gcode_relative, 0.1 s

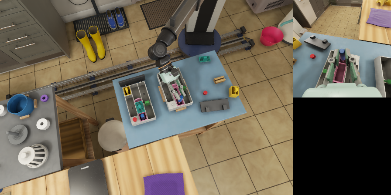R 885 -275 105, 70 50 -50, 58 -82 0, 17. Base. Camera 1183 -360 882, -34 -9 -94, -7 100 -7

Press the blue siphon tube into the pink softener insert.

G91 G1 X0.0 Y0.0 Z0.0 A0.0 B0.0 C0.0 S0.0
